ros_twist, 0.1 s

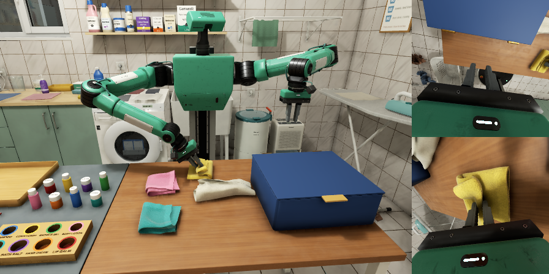R 478 -41 834, -1 58 -81, -11 -81 -58, 11. L 510 351 1065, -1 -1 -100, 1 -100 1, 22. Base. Camera 1455 -65 1391, -92 5 -39, 6 100 0

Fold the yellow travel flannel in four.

right_twist: {linear: {x: 0.000, y: 0.004, z: 0.005}, angular: {x: 0.36, y: -0.01, z: 0.05}}
right_gripper: {position: 0.008}
left_twist: {linear: {x: 0.001, y: 0.004, z: -0.002}, angular: {x: 0.00, y: 0.00, z: 0.00}}
left_gripper: {position: 0.022}
cmd_vel: {linear: {x: 0.000, y: 0.000}, angular: {z: 0.00}}
